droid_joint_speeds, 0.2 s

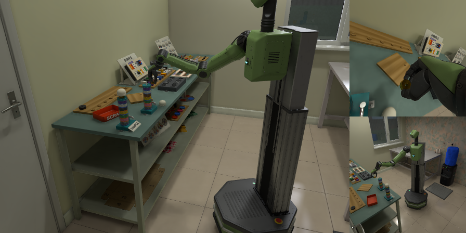R joints 40 34 72 -90 46, 594 -511 168, 0 1 -100, 45 -89 -1, 24, tips 15 26 124, 23 66 125, 6 65 125, -10 43 56. Torso joints 727. Base. Camera 715 1330 741, -13 -90 -42, -99 15 -2

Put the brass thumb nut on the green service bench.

[-0.17, 0.10, -0.50, 0.50, 0.30, 0.90, 0.000, 0.000, 0.000, 0.000, 0.000, 0.000, 0.000, 0.000, 0.000, 0.000, 0.000, 0.000, 0.000, 0.000, 0.000, 0.00]
